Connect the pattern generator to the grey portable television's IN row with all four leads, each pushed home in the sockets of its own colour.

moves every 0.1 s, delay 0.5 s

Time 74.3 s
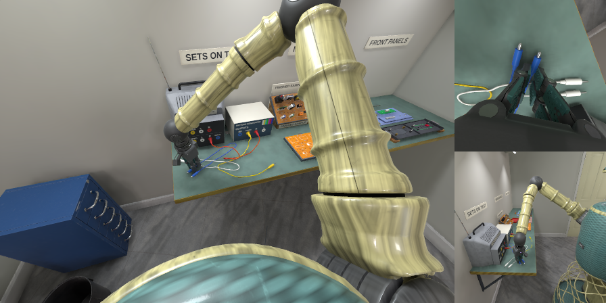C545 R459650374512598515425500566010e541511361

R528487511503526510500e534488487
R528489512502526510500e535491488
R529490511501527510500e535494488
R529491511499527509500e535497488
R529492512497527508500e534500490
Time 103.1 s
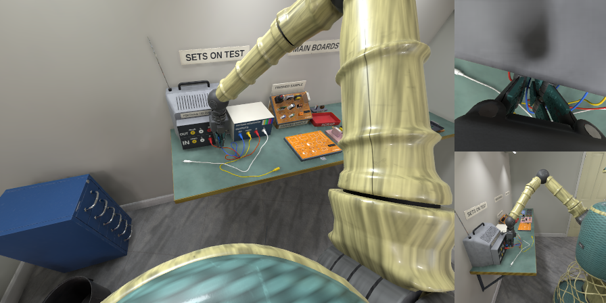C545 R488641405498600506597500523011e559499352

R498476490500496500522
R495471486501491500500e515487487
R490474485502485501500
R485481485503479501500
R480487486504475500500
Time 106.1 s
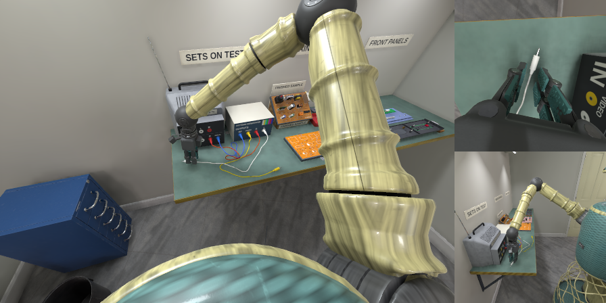C545 R455649384493600500507500600025e550515363

hold
hold
hold
hold
hold
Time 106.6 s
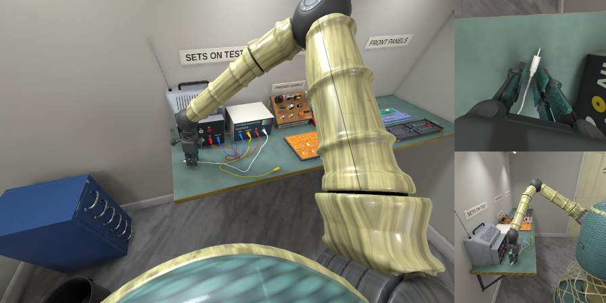C545 R455651384494600500507500600025e549516364

hold
R500491500500501500500
R501480500501503500500
R504470500501508500500e510480488
R507467499502513500500e512476485
R511471500502519501500
R514478501503524501500
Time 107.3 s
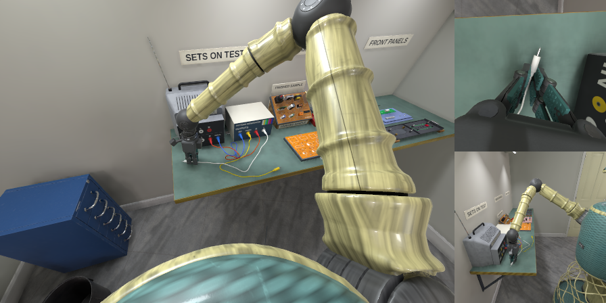C545 R456652384493600500507500600010e549516364

R515482502503527501500
R515485501502528501500
R514490502500529501500e497480484
R513495503499529501500e496487489
R512498504498528501500
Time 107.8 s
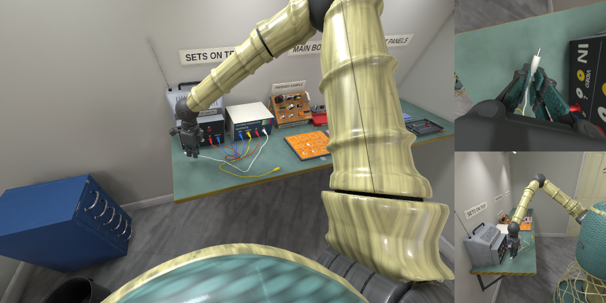C545 R459638384493600504526498597010e554505357

R511500504497528500500
R509502506497526500500
R507507508498524500500
R505513512499519500500e488505504
R502518514499514500500
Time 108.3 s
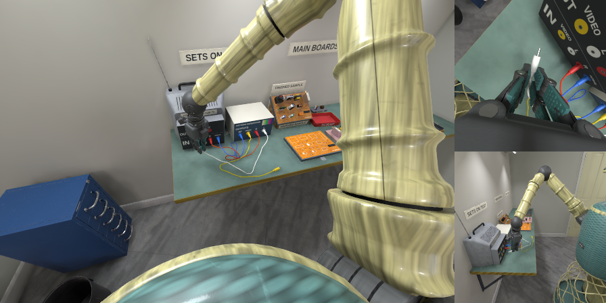C545 R467631385495599510572497570010e552493347

R500518514500508500500
R499515511500503500500
R498508506
hold
hold
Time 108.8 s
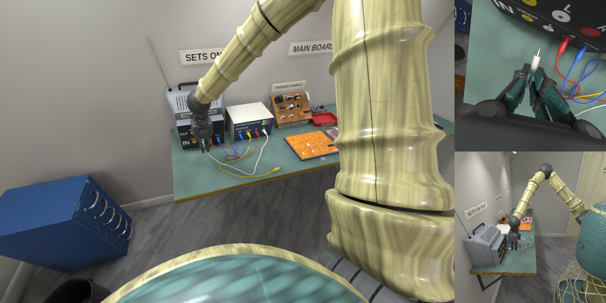C545 R471634389498600507595500530010e547491346

hold
R498500500
R496500501
R495500501
R495500501
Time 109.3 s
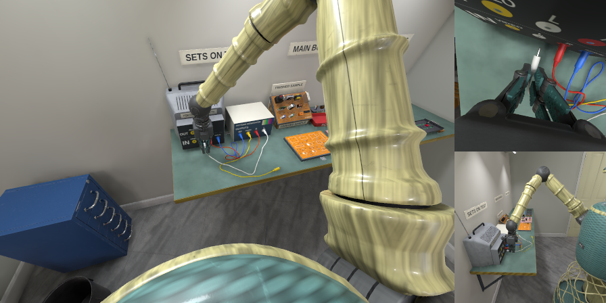C545 R471641394499600506597500523010e543495349

R497499503
R498499505
R499500505
R499500504
R499499505
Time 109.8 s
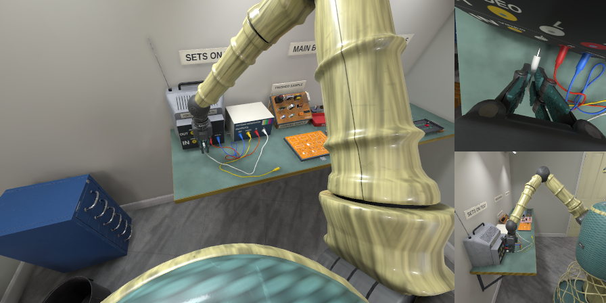C545 R470641394499600506597500523010e542495350

R498499505
R498500505
R498500505
R498499505
R498499506
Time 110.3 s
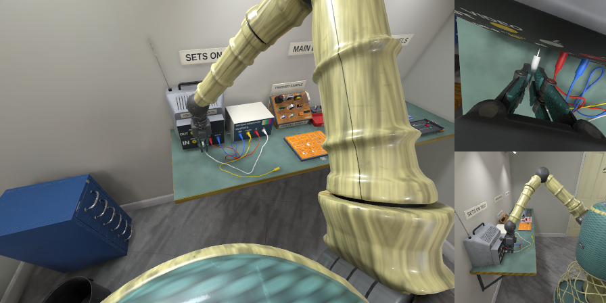C545 R469641396499600506597500523010e542496350

R498499507
R498499507
R497499508
R497499510502500501500
R497499511e501502502
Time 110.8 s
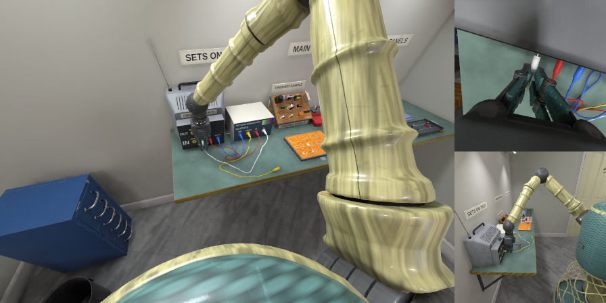C545 R468641399499600506597500523010e542498352

R497499509e501502502
R499500500501500500500e498498498
Re496496496
hold
hold
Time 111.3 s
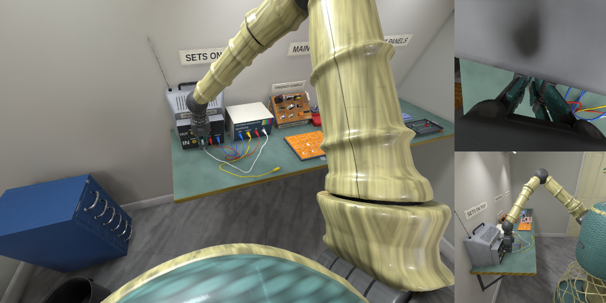C545 R468641401499600505597500523010e542499353

hold
hold
R499499500502499501500
R499499499
hold
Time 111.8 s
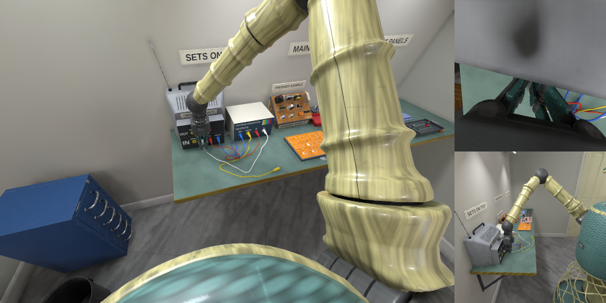C545 R468641400499600506597500523010e542499352

hold
R500500500500500500500
hold
hold
hold
R499499499500500500511
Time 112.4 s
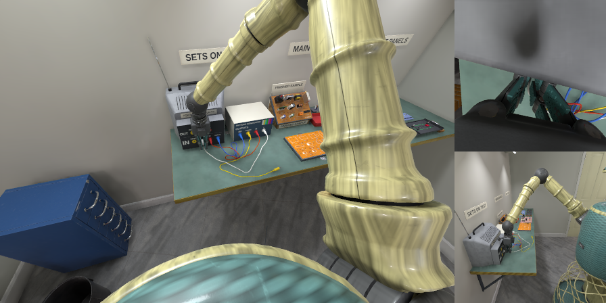C545 R468641400499600507597500523010e541498352

hold
R499499499
hold
R500496498
R502488495
R506479492501501501523
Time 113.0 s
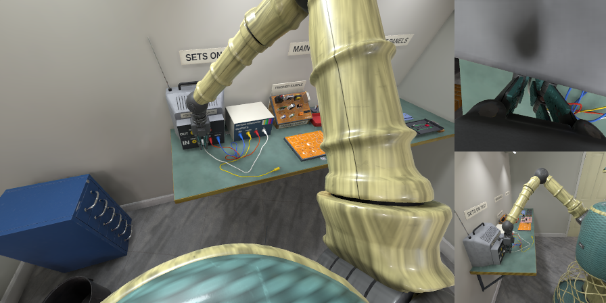C545 R468641400499600507597500523020e541498352

R513472488503503501500
R522472486504507502500e518471473
R532478486506510503500e519469469
R541486487507514504500e514468466
R546490487506518504500
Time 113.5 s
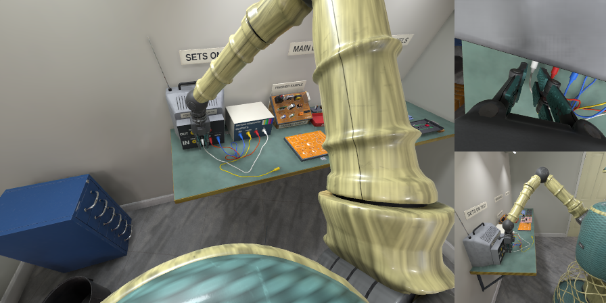C545 R468637399498600507597500523022e542496350

R549493486504520504500
R549495485502523505500
R549498484500525504500
R549500484498525503500e511487479
R549502483496525502500e517492485
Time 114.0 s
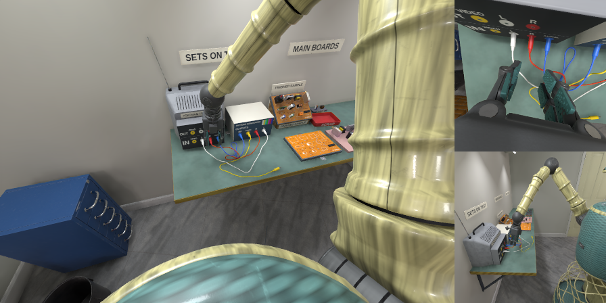C545 R484626392495598518600504504045e550481335

R550504482494526500500e517495489
R549506481493526499500e515497492
R547508481493525499500e513498494
R546510481493523499500e510500497
R544514482494521498500e506502501
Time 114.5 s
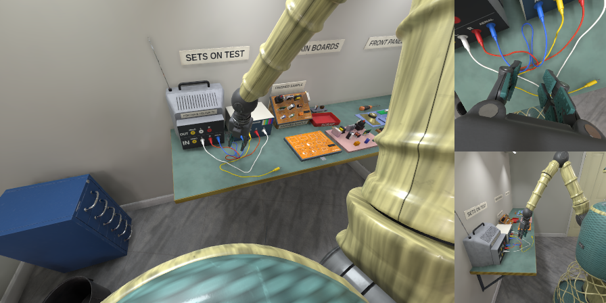C545 R512625383496598521591512461045e555469319

R538519484495518498500e500505508
R528525488496513498500e491509517
R517527493497508498500e486512522
R508524496e485512521
R502516499500501499500e488509516
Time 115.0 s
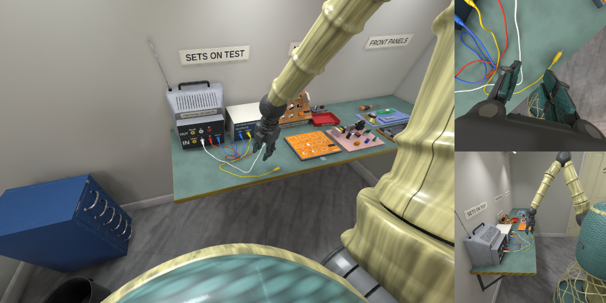C545 R538629373503600510564506423045e563467314

R500507499e493504508
Re497501502
hold
hold
R500506500500502500480
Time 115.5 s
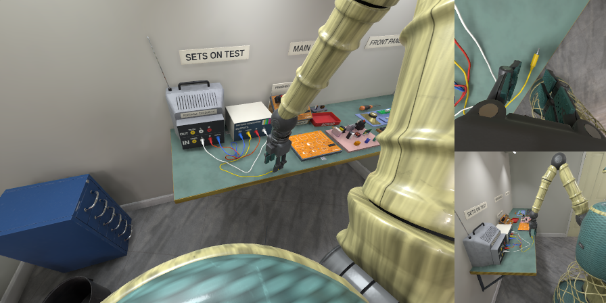C545 R549641368506600504549500413045e561472322

R499512499499504500500
R499516500
R500516500500501500500
R500514499
R499511499
R500506500
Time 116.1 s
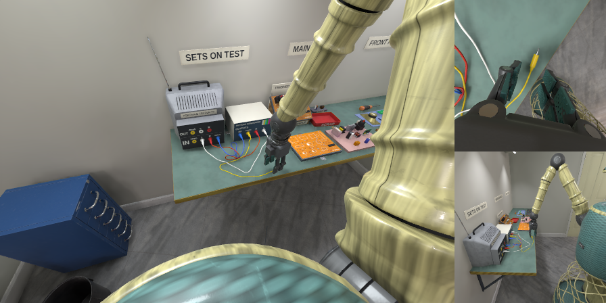C545 R549643368506600504548500412041e558473325

hold
hold
R499500500500500500490
R499500500500500500490
R500500500500500500476
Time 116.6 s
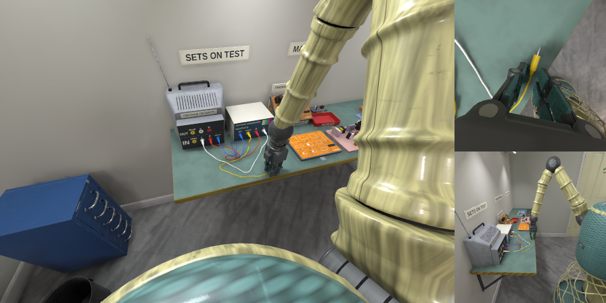C545 R549652368506600503546500411025e553479333

hold
hold
hold
hold
hold
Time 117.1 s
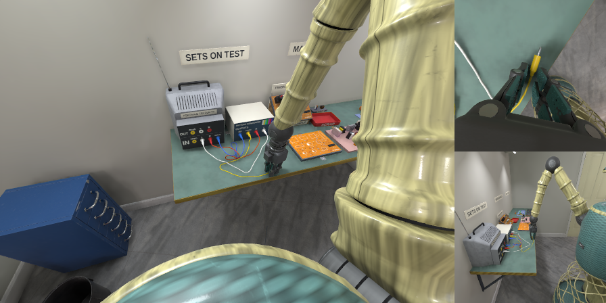C545 R548652368506600503546500411014e553479333

R498490500
R496479501500498500500
R489470503501494501500
R480467506501490501500e521483474
R468470511501484502500e519488480
R459475515502479502500e512494488
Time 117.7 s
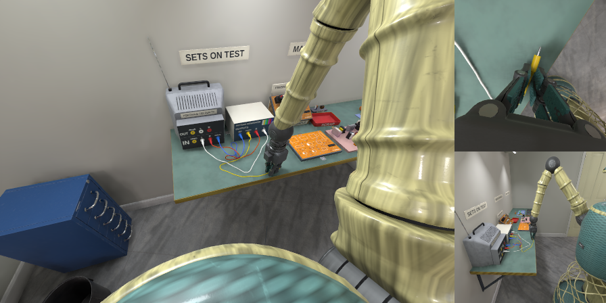C545 R549652368506600503546500411011e554479333

R453480515504475502500e503497495
R450484513505474502500e496498499
R448488511506474501500e487499501
R447491511507474501500e482500502
R447493510506474500500e480502505
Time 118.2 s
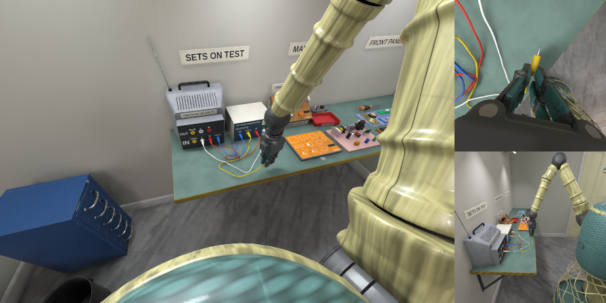C545 R540637371504600505559502419011e561471321

R447495509505474499500e481505509
R447500507503475499500e484510515
R447503507501476498500e486514521
R447505506499479497500e487519526
R447506506498481497500e487523529
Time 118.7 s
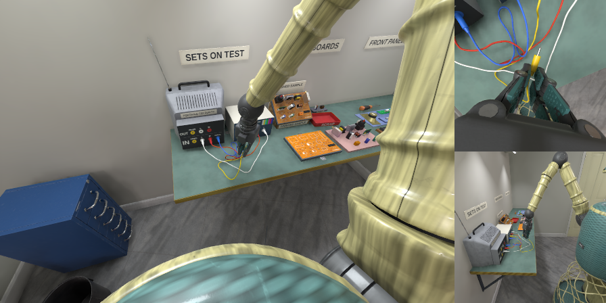C545 R513629378498599515589509456011e556470320

R450509506496483496500
R454513508495486496500
R464519512496491497500
R475523516497494498500
R486521515e490523521
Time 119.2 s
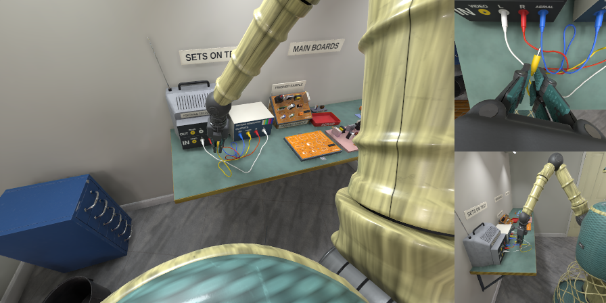C545 R484628382495598517600505500011e546476329

R494516511
R499508505
R500502501
hold
hold
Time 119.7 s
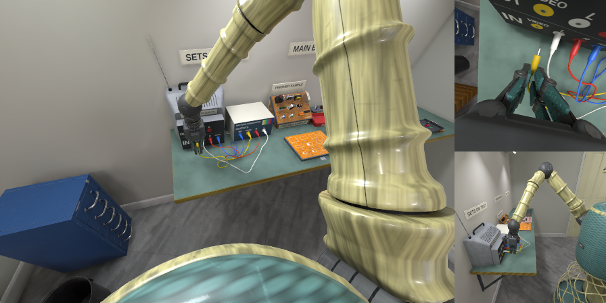C545 R463637388499600508597499523011e536491345

hold
R497500501
R495500502500499500500
R495500502
R497500503
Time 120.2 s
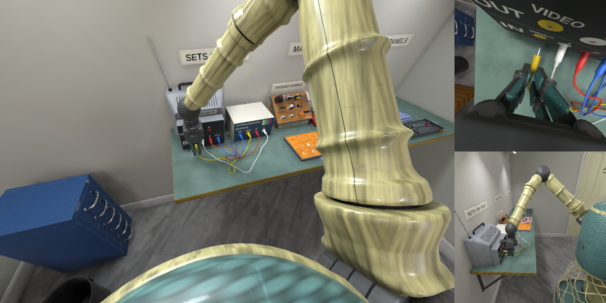C545 R461641391498600508597500523011e534495349

R498500504
R499500505
R499500505
R499500505
R499500504
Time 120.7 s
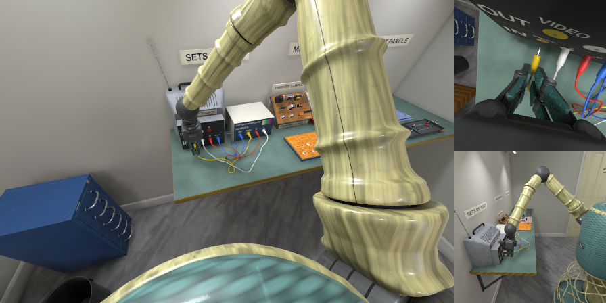C545 R459641392498600508597500524010e534496349

R498500506
R498501507
R498501507
R498500507
R498500507
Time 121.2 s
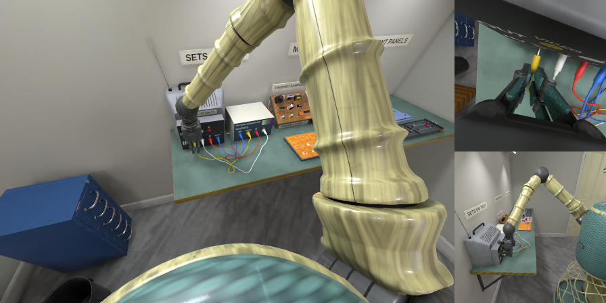C545 R459641395498600508597500524010e533497351

R498500508
R497500510
R497501511
R497501513
R497501513
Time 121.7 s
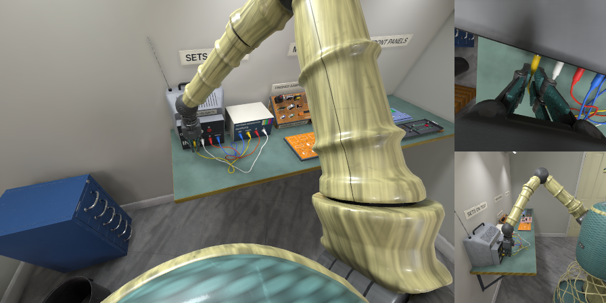C545 R458641397498600508597500524011e533498352

R499501501500500500500
R499501501502500501500
hold
hold
hold
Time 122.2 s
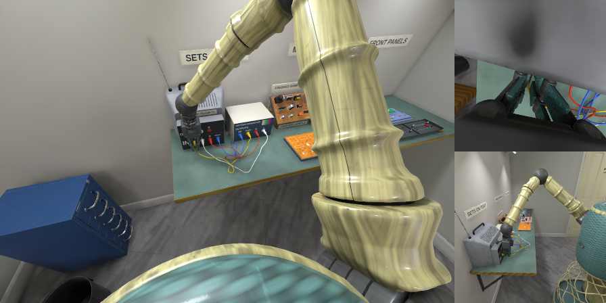C545 R458641398499600506597500524011e534500353

hold
R498501500502500501500
R499501499
hold
R499500499
hold
